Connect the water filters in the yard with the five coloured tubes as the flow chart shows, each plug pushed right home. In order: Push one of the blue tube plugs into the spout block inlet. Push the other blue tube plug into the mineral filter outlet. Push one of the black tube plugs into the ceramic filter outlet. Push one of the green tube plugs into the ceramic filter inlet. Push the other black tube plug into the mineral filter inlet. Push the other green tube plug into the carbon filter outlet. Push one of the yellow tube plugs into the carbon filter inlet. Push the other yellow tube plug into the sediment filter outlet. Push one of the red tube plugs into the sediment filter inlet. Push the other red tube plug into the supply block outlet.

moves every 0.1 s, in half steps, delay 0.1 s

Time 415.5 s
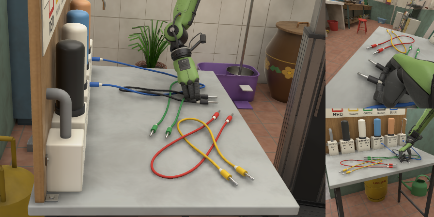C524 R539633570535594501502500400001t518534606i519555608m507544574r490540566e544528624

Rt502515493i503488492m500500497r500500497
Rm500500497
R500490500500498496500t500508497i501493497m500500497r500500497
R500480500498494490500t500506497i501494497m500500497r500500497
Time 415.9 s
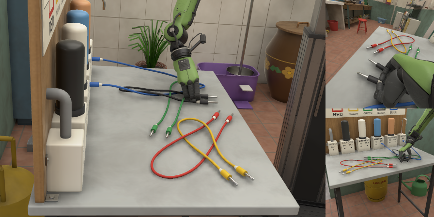C524 R539633571535594501503500400000t518536605i519554607m507544571r490540564e544528624

R501468498496490485500t500507497i501493497m500500497
R502458496493486480500m500500497r500500497
R502450496494484478500
R501448498494484478500t501508496i502492495m500500497r500501497
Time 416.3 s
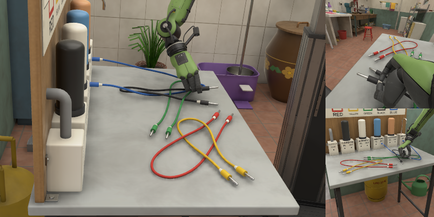C524 R540625570546589501511495401000t518536606i519554608m507544567r490540560e543527621

R499448502492486479500t501510495i502490494m500500497r500501497
R500452504493488482500t501512494i502489493
R500468504497490488500t501514493i501487492m500501498r500501498
R502486501m500501498
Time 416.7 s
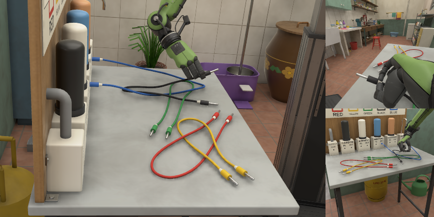C524 R540615570558581502520488403000t518536606i520554608m507544564r490541557e542525618

Rt500509496i500491495r500501499
Rt500508496i500492496r500501499
Rt501508496
hold
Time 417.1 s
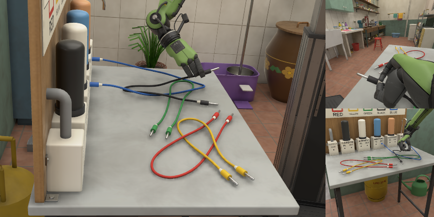C524 R540614570559581503521488403000t517536606i519554608m507545562r490543556e542525618

B501500498
B505500490
B511500477
R499500502 B517499464
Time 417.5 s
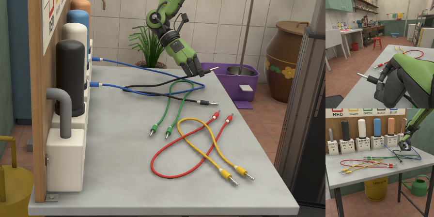C524 R539614572559581501519488402000t518536606i519554608m507545562r490543555e542525618

B523499453
B528499444
R500500500 B531498436
B534498428
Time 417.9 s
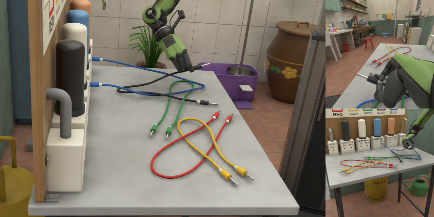C524 R532614582559581492504488401000t518536606i519554608m507545562r490543555e542525626

B536498426
B536497425
B535497425
B533498431
